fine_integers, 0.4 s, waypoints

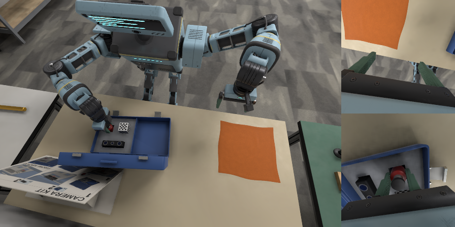R 549 -140 35, 1 0 -100, -99 -14 -1, 37. L 420 456 207, 0 0 -100, 0 -100 0, 110. Base. Camera 838 285 823, -48 -12 -87, -19 98 -3
54902,-14005,3482,-23655,20556,-31,3675,41997,45639,20737,31406,15,3,11000,0,0,0

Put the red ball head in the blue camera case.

54898,-14002,3485,-23655,20552,-33,5075,41987,45645,20737,31406,15,4,11000,-1,0,0
